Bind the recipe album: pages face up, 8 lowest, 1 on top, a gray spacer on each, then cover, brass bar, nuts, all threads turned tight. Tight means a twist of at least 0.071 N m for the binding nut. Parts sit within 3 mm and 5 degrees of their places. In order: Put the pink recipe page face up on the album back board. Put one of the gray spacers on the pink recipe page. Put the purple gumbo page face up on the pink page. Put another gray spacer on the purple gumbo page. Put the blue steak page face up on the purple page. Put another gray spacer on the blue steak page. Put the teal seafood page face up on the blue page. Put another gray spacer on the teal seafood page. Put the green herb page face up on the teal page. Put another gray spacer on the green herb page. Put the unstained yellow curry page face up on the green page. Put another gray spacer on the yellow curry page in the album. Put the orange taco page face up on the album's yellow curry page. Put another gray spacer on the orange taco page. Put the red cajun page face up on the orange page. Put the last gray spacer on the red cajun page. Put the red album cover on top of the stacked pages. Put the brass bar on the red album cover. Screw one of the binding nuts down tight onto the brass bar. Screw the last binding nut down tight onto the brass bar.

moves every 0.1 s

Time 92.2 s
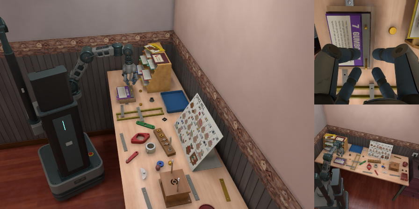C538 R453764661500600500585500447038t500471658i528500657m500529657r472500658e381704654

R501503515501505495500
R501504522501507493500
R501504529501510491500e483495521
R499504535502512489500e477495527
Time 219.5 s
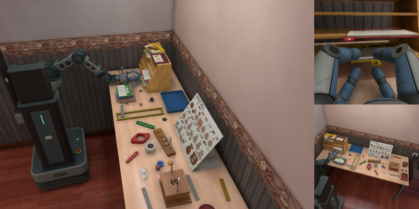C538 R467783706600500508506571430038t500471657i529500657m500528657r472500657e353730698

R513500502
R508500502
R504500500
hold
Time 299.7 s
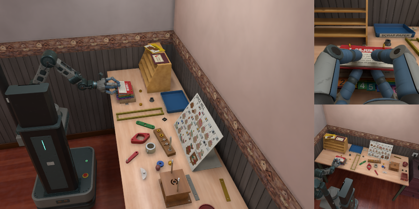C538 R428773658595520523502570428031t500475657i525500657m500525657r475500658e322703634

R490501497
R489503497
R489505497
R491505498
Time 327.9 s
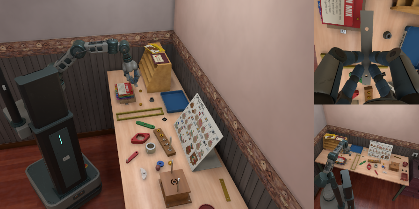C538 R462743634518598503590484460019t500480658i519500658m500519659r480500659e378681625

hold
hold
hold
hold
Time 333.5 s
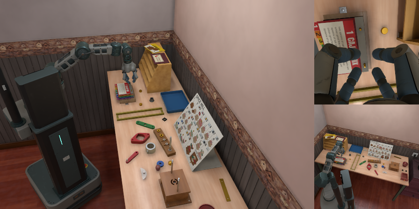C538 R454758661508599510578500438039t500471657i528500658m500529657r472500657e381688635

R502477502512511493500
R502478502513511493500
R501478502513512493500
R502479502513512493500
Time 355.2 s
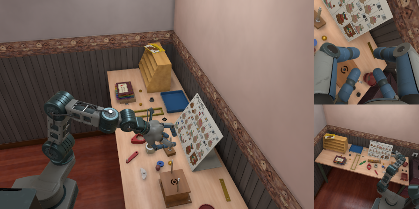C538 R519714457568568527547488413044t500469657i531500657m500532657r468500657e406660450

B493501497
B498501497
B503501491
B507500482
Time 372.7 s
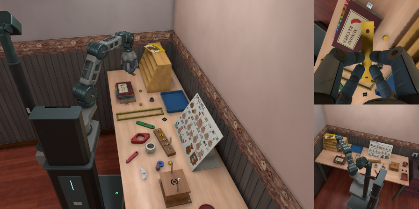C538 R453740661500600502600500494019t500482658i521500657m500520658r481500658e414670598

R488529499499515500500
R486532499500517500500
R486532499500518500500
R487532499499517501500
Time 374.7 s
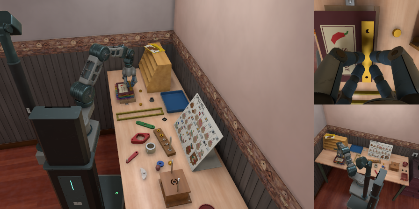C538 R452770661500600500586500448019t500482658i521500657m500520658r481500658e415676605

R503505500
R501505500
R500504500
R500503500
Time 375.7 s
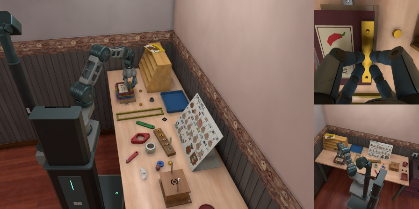C538 R452772661500600500586500448019t500482658i521500657m500520658r481500658e416677606

R500500500t500516492i477500488r523500487
Rt500511494i483500491m500483490r517500490
Rt500501498i494500497m500495496r504500496
Rt500495499i502500499m500503499r495500499
Rt500493500i504500500m500504500r494500500
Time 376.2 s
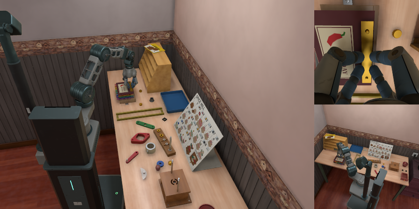C538 R452772661500600500586500448022t500480657i521500657m500521657r479500656e416677606

Rt500493501m500505501r494500501
Rt500503501i497500501m500497501r503500501
R500497500t500504500i496500500r504500500
R500492500t500505500r505500500
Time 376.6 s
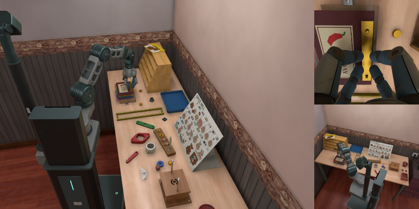C538 R452772661500600500586500448022t500479658i521500657m500520658r479500657e416677606

R500489500t500506500i495500500m500494500r505500500
R499488499r505500500
R500488500t500501500i499500500m500498499r501500500
R500488500t500505498i493500497m500492496r508500497
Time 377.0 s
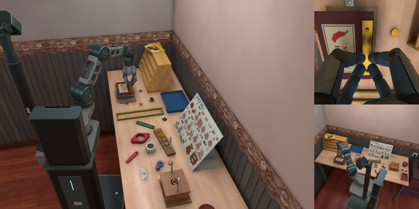C538 R452766661500600500586500448014t500483658i517500657m500516657r483500657e415676605

R500490500t500501500i498500500m500499500r501500500
R500492500
hold
R500498500
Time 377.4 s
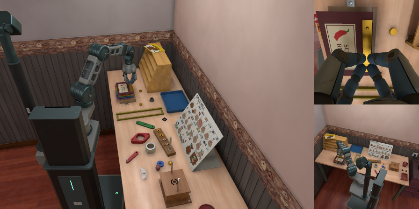C538 R452764661500600500586500448011t500485658i515500657m500515658r485500657e415675604

Rm500501500
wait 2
R500500500500499500500
R501500501500498500500
R501500501500495500500
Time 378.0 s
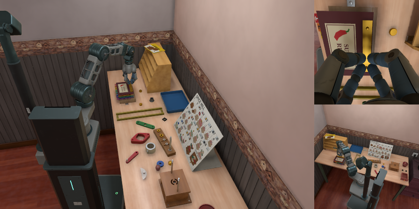C538 R453764661500600500587500450012t500485658i515500657m500515657r485500657e415675604

R502500502500491499500
R502500504500488499500
R503500505500484499500
R504501505500480499500
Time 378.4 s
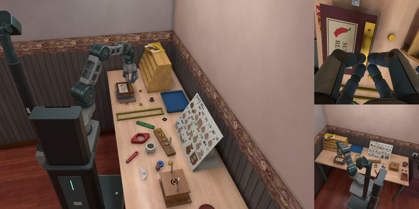C538 R454764663501600500595499469012t500485658i515500657m500515657r485500657e416675605

R505500506500477499500e500505505
R505500508500475498500
R505500508499472498500
R506501508499469498500
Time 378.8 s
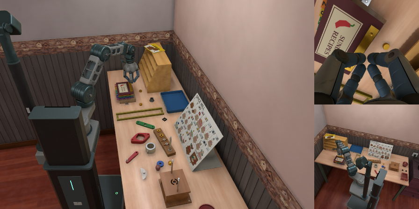C538 R456764666503600500600497507012t500485658i515500657m500515657r485500657e416677607

R507500509499466498500
R506500510499464498500e501508507
R506500510498463497500e500509508
R506500511498461497500e501508507
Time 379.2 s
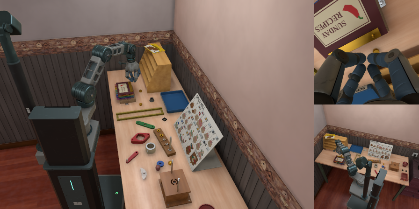C538 R459764670506600501582494557012t500485658i515500657m500515657r485500657e418680610

R506500511498460497500e502507507
R506501510498459497500e502508508
R505501511497459497500
R505500511497459497500
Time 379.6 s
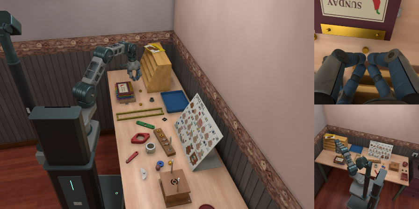C538 R461764675509600502535495593012t500485658i515500657m500515657r485500657e419684613

R505500510497460497500
R505501509497460497500e501508507
R503501509496461497500e499510508
R502501510496463497500e500509507
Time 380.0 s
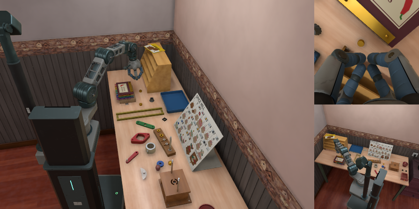C538 R463764679511599503479500598012t500485658i515500657m500515657r485500657e420687615

R503501509496465497500e501507505
R503501507497467497500e501506505
R502500507497469497500e500506504
R501500507497472497500e500506504
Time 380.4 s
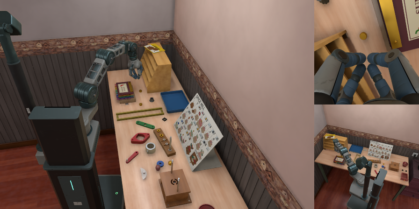C538 R464764682514599504436505577012t500485658i515500657m500515657r485500657e420690617

R502501506497475498500e501505503
R502501505497478498500e500505503
R501500504498481498500e500503503
R500500503498484499500e500503502
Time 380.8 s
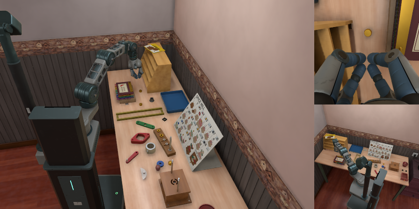C538 R465765684515599505416510554012t500485658i515500657m500515657r485500657e421692619

R501500502499488499500
R501500502499492499500
hold
R500500500500499500500
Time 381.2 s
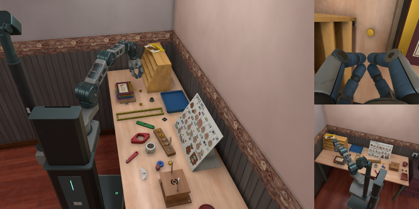C538 R465765685515599505411511545012t500485658i515500657m500515657r485500657e421693619

hold
hold
R500500501
hold
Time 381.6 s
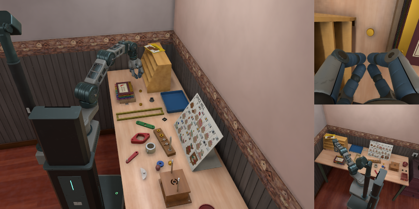C538 R465765685515599505411511545012t500485658i515500657m500515657r485500657e421693619

R500504500
R500509499
R501517500
R502525500
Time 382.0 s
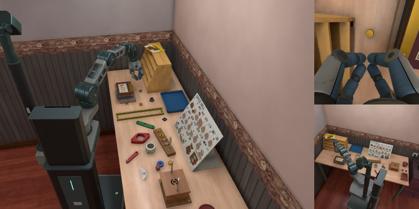C538 R466770685515599505411511545012t500485658i515500657m500515657r485500657e421693619

R502529499
R501527499
R500524500
R501521500
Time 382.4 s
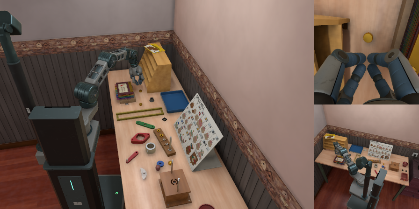C538 R466781685515599505411511545012t500485658i515500657m500515657r485500657e422697621

R501519500
R500517500
R500516500
R500516500
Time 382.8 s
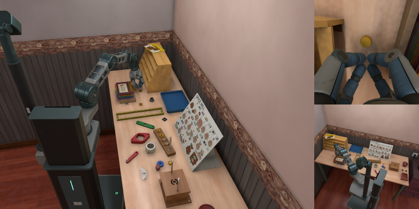C538 R466789684515599505411511545012t500485658i515500657m500515657r485500657e423700622

R500514500
R500510500
R501506497
R502502494
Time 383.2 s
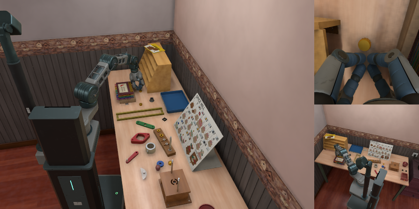C538 R466792684515599506411511545011t500485658i515500657m500515657r485500657e424702622

R504501488
R506501484
R507501481
R507501480i502500501
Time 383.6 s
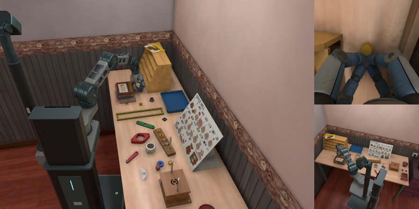C538 R468792677515599506411511545011t500485658i514500657m500515657r485500657e425697619

R507501479m500501501
R507501479
R507501480m500502501
R507501481
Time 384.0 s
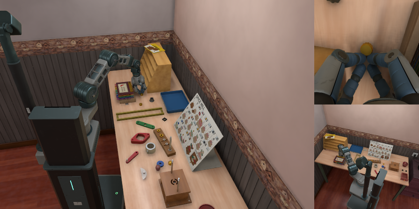C538 R471792669515599506411511545011t500485658i515500657m500515657r485500657e426691615

R506501483i503500501
R505501487t500499500i504500501m500503501r499500500
R503499492t500487500i517500501m500516501r487500500
R501495496t500486500i520500500m500520500r486500500
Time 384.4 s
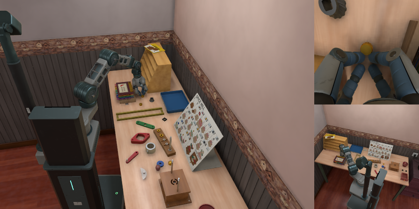C538 R473792664515599506411511545024t500478658i522500658m500522658r479500657e427688612

R500487499499501500500i520500500m500520500
R500479499499503500500i507500499m500507499
R501470496500506502500i498500500m500498500e494490492
R502464493500509503500m500495500
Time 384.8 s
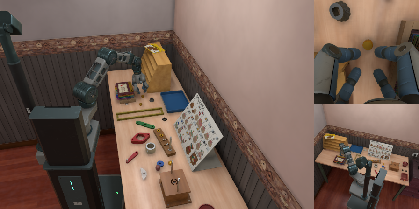C538 R473782663513599504414509550043t500471658i533500657m500533658r471500657e425685610

R504461490500512504500i496500500m500496500
R505463487499515505500
R506470485499517506500
R504478486499517506500i499500500
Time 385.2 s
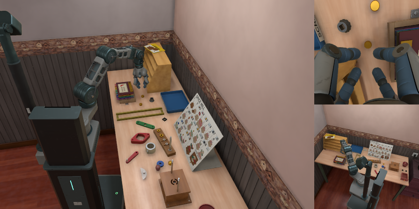C538 R475768657507600501427504568040t500471658i530500658m500530658r471500657e425679605

R504486487499515506500
R505493488499513505500
R504498491500510504500
R502500494500507503500
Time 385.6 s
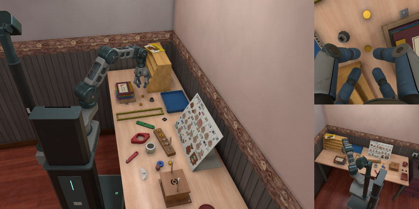C538 R476765653501600500440500580040t500471658i530500657m500530658r471500657e428679602

R501500496500505501500
hold
R499500500500500500500
hold
hold
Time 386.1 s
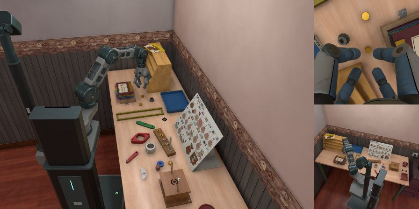C538 R476765652500600500442500581040t500471658i530500657m500530658r471500657e429678601

R500507500
R501514500
R501522501
R501527501
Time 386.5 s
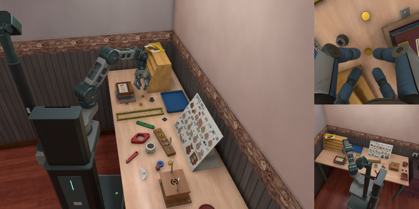C538 R476770652500600500442500581040t500471658i530500657m500530658r471500657e430680602

R501531501
R501532501
R500530504
R499526507500500500500
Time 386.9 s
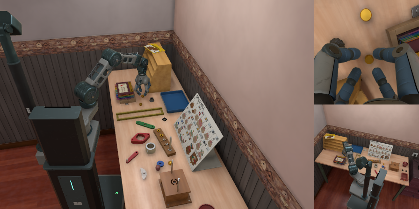C538 R477783653500600500442500581040t500471658i530500657m500530658r471500657e433686606

R498520510
R498515511
R498512509
R499511505
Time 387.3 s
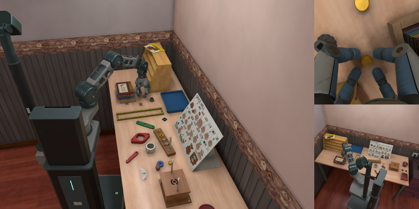C538 R476791657500600500442500581040t500471658i530500657m500530658r471500657e434691609

R500510501
R500507500
hold
R500505500
Rt500505500i495500500m500495500r505500500
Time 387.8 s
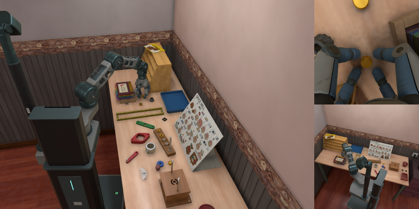C538 R476793658500600500442500581040t500471658i530500657m500530657r471500657e435692610

hold
Rt500505500r505500500
Rt500505500i495500500m500495500r505500500
Rt500505500i495500500m500495500r505500500
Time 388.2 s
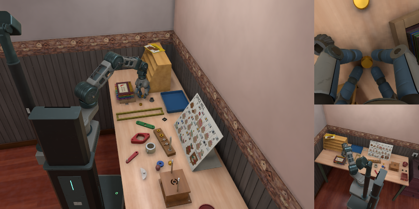C538 R476793658500600500442500581031t500475658i525500657m500526657r476500657e435692610

Rt500505500i495500500m500495500r505500500
Rt500506500i495500500m500495500r505500500
Rt500505500i495500500m500495500r505500500
Rt500506500i495500500m500495500r505500500
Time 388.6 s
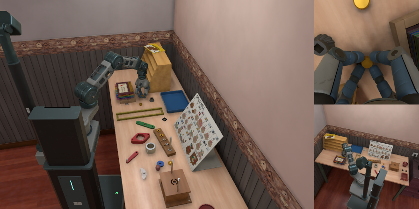C538 R476793658500600500442500581021t500481658i521500658m500521658r481500658e435692610

Rt500502499i497500499m500498499r503500499
Rt500504497i493500496m500493496r507500496
Rt500505496i492500495m500492495r508500495
Rt500505497i492500496m500492496
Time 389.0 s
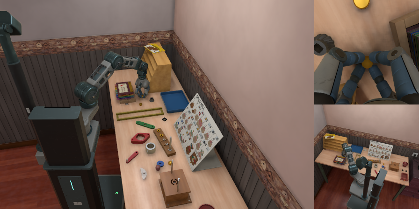C538 R476793658500600500442500581019t500482657i520500657m500520657r482500657e435692610

Ri493500497m500493497r507500497
R499502499
R499499499
R499494497
R501488494
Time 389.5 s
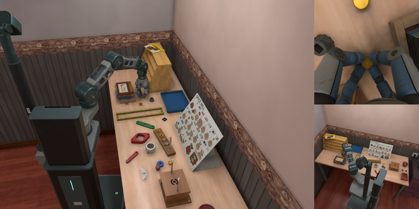C538 R476792657500600500442500581019t500482657i520500657m500520657r482500657e434691609

R502482491
R502477491
R501472493
R501468495
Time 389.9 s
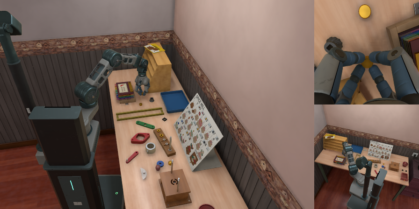C538 R476783654500600500442500581019t500482657i520500657m500520657r482500657e433685606

R499466495500499500500
R495466497500497500500
R488469498499494500500
R481474499499490500500
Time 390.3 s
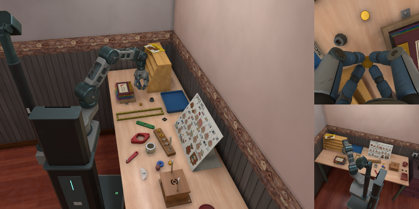C538 R474769652500600500438500579019t500482657i520500657m500520657r482500657e429678602

R475481498500487501500
R470487497500484501500
R470492496499484500500
R473495497499486500500
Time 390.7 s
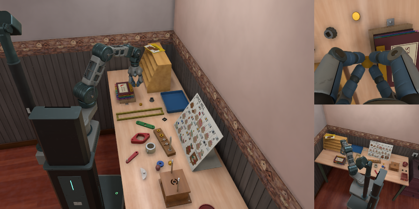C538 R463762652500600500423500564019t500482657i520500657m500520657r482500657e420672598

R478496498500489500500e483493496
R485497498500492500500e487496497
R490498499500495500500e492498499
R496500499499498501500
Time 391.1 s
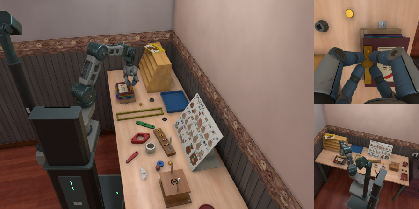C538 R455761651500600500415500553019t500482657i520500657m500520657r482500657e414670597

hold
R501500500500500500500t500504499r508501496
hold
hold
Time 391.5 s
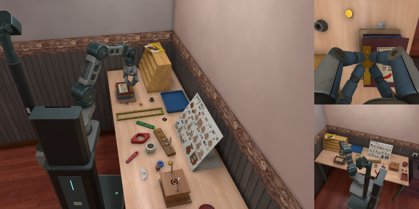C538 R455761651500600500415500553019t500482657i520500657m500520657r482500657e414670597

R500504500
R500508500
R500513500
R500516500
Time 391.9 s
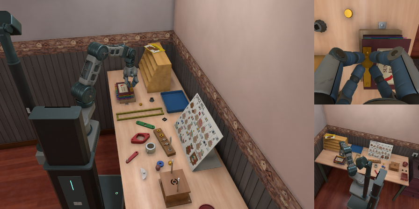C538 R455764651500600500415500553019t500482657i520500657m500520657r482500657e415671598

R500516500
R500513499
R500509499
R500506500
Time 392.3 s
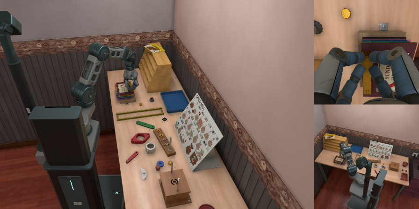C538 R455770651500600500415500553019t500482657i520500657m500520657r482500657e416672599

R500504500
R499502500
R500501500
Ri493501497r507501497
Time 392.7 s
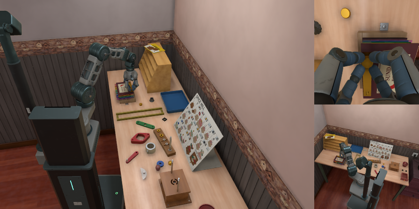C538 R455771651500600500415500553019t500482657i520500657m500520657r482500657e416672600

hold
hold
R499501500500508500500
R498502500500518500500
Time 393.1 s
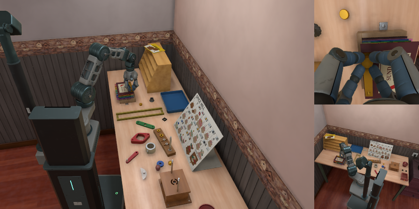C538 R455772651500600500420500560019t500482657i520500657m500520657r482500657e416673600

R498502500500532500500
R499502500500544500500
R499502500500551500500
R499501500500553500500
